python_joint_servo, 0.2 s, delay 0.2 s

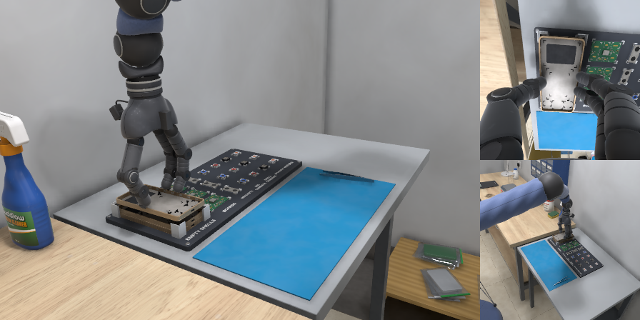R joints 111 1 -128 79 -57 28 -112, 859 88 69, -1 -1 -100, 18 -98 0, 52, tips 0 -36 177, 15 38 178, -15 38 178. Torso joints 690. Base. Camera 231 508 407, 65 -67 -36, -73 -69 -4
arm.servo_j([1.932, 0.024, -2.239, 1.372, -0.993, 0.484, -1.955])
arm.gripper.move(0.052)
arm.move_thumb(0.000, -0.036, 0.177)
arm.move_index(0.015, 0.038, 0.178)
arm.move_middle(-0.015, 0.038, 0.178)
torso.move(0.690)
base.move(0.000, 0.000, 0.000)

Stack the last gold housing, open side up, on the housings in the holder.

arm.servo_j([1.925, 0.027, -2.241, 1.373, -0.985, 0.470, -1.954])
arm.gripper.move(0.037)
arm.move_thumb(0.000, -0.032, 0.175)
arm.move_index(0.015, 0.035, 0.177)
arm.move_middle(-0.015, 0.034, 0.177)
